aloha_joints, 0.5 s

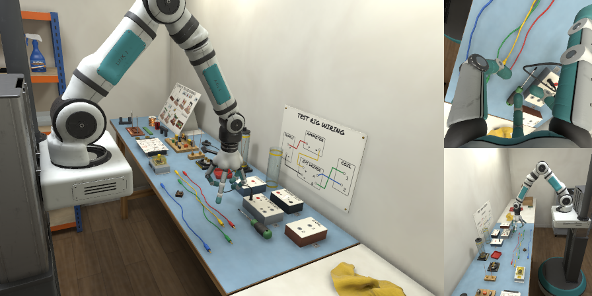R joints -1 31 118 9 29 14, 526 30 134, 3 8 -100, 93 -36 0, 44, tips 0 -30 133, 111 -36 131, 18 24 133, -17 24 133, -112 -41 129. Torso joints 784. Base. Camera 2 -814 665, 47 80 -36, 87 -48 7
[-0.018, 0.538, 2.068, 0.164, 0.505, 0.244, 0.28, 0.000, -0.030, 0.133, 0.111, -0.036, 0.131, 0.018, 0.024, 0.133, -0.017, 0.024, 0.133, -0.112, -0.041, 0.129, 0.784, 0.000, 0.000, 0.000]

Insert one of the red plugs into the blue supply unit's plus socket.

[0.035, 0.693, 1.997, 0.175, 0.486, 0.905, 0.28, 0.000, -0.030, 0.133, 0.113, -0.037, 0.128, 0.018, 0.025, 0.132, -0.018, 0.024, 0.133, -0.114, -0.037, 0.128, 0.784, 0.000, 0.000, 0.001]
